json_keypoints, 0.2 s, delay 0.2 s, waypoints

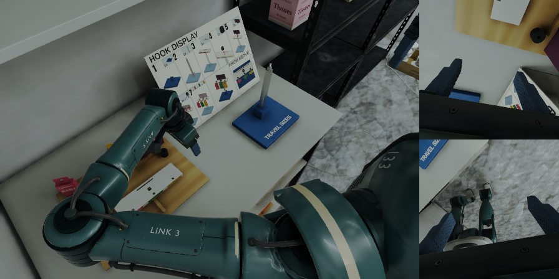R 351 -224 376, 0 0 -100, 0 -100 0, 110. L 444 319 132, 11 -19 -98, 87 49 0, 79. Base. Camera 3 365 756, 56 -15 -81, -28 -96 -2
{"right": {"points": [351.1, -224.3, 496.0, 351.2, -159.3, 376.1, 351.2, -289.3, 376.0]}, "left": {"points": [431.5, 342.5, 249.0, 487.5, 343.7, 131.9, 401.3, 295.1, 132.0]}, "base": [0.0, 0.0, 0.000]}

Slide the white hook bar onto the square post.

{"right": {"points": [351.2, -224.1, 495.7, 351.2, -159.1, 375.7, 351.2, -289.1, 375.7]}, "left": {"points": [407.0, 411.7, 229.2, 448.9, 439.8, 109.5, 363.0, 390.6, 108.9]}, "base": [0.0, -0.1, 0.000]}
